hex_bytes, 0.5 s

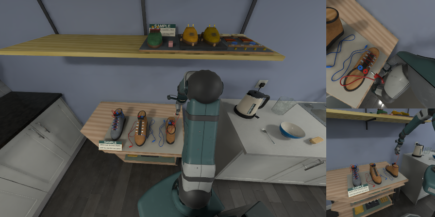R 104 615 578, -8 89 -45, 12 45 88, 1, tips 20 34 107, 19 54 109, 6 46 62. Base. Head -25 44. Camera 900, 0 69 73, 100 0 0

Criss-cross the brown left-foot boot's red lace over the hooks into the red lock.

7FC8A98535B16425A2FFF8008008007FF80B810800800800800800800800800
